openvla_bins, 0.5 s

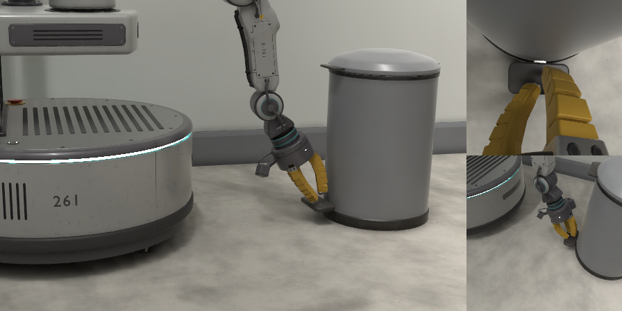R 190 91 1774, 48 83 29, 58 -4 -82, 12. Camera 576, 2 -97 -24

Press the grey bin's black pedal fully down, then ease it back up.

86 70 101 128 130 128 196
